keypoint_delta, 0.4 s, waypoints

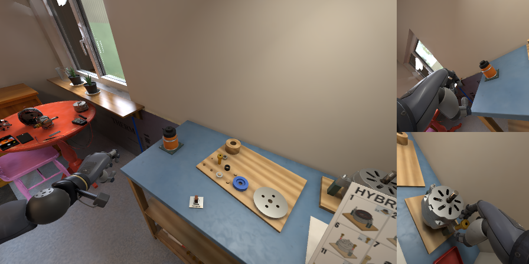R 686 433 259, 0 100 1, 7 -1 100, 36, tips 17 24 124, 24 72 125, 7 78 127, -10 40 66, -21 39 59. L -292 441 374, 7 82 57, -9 57 -82, 16, tips 17 -25 106, 17 -68 108, 6 -44 74, -10 -40 66, -22 -39 60. Base. Camera 618, 0 60 80, 100 0 0

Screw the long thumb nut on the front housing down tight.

R535501494499500503499501494t498498500i500500500m499492498r500500500l500500500 L503500501500502497501497504t500500501m500500499r500500500l500500500 B500500500
